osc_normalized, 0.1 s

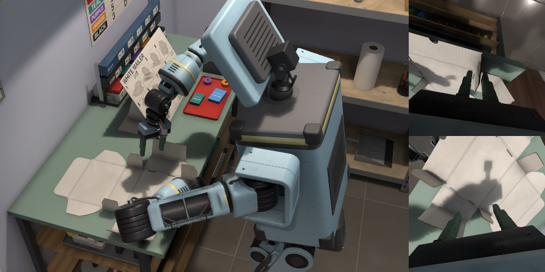R 499 -48 132, 9 18 -98, 55 81 20, 70. L 336 158 56, 48 -4 -88, -7 99 -8, 22. Base. Camera -147 1141 1447, 26 -69 -68, -94 -35 1

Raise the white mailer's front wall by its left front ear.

[0.000, 0.000, 0.000, 0.000, 0.000, 0.000, -0.28, 0.000, 0.000, 0.000, 0.000, 0.000, 0.000, 0.66, 0.000, 0.000, 0.000]
